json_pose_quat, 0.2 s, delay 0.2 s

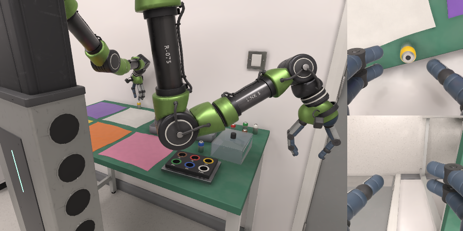R 340 -541 152, 0 0 -100, -17 98 0, 49, tips 0 -34 146, 12 33 147, -12 33 147. L 689 436 81, 0 0 -100, 29 96 0, 50, tips 0 34 146, 12 -33 146, -12 -33 146. Base. Camera -339 -539 469, 78 53 -35, 56 -83 0
{"right": {"position": [0.340, -0.541, 0.152], "rotation": [0.001, -0.087, 0.996, 0.001], "gripper": 0.049, "thumb": [0.000, -0.034, 0.146], "index": [0.012, 0.033, 0.147], "middle": [-0.012, 0.033, 0.147]}, "left": {"position": [0.689, 0.436, 0.081], "rotation": [0.001, -0.147, -0.989, 0.001], "gripper": 0.050, "thumb": [0.000, 0.034, 0.146], "index": [0.012, -0.033, 0.146], "middle": [-0.012, -0.033, 0.146]}, "base": [0.000, 0.000, 0.000]}

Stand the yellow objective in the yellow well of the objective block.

{"right": {"position": [0.341, -0.541, 0.152], "gripper": 0.050}, "left": {"position": [0.700, 0.440, 0.052], "thumb": [0.000, 0.034, 0.145]}}
